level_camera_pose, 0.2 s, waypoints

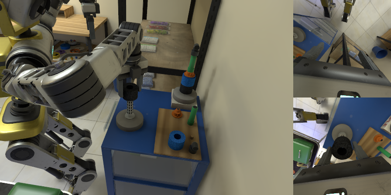R -35 397 545, 0 100 0, 84 0 54, 64. L -229 289 828, 0 100 0, -34 0 94, 110. Base. Camera 558, 4 61 79, 100 -6 0
R491599386500600500584500554064 L443572457500600500466500594110 B500500500

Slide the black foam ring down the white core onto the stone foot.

R491593386500600500584500554064
